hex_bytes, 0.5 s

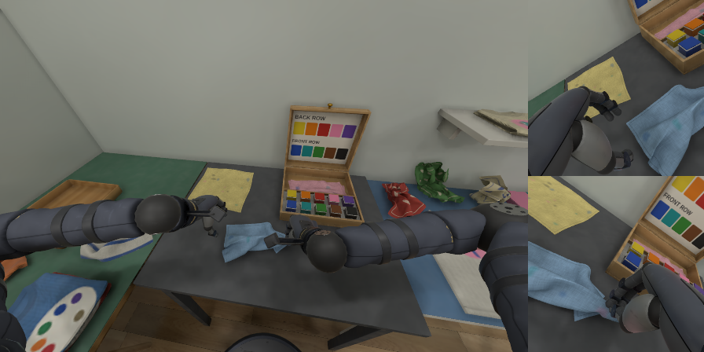R 81 510 279, -15 98 10, 6 -9 99, 0, tips 14 48 121, 22 52 124, 4 55 125, -10 43 56, -22 42 51. L -135 457 300, 16 99 1, -11 3 -99, 52, tips 15 -14 124, 24 -81 125, 6 -81 125, -10 -40 66, -22 -39 59. Base. Head 5 42. Camera 1371, 0 67 74, 100 0 0

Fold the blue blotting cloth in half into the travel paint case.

80180C7FF8358186A9FFF8008008008008008008008008008008008008008008009368E1A3787A7FD4F3A507FC7EA80A80586A8017FF8648057FA80081080580080C800800800800800
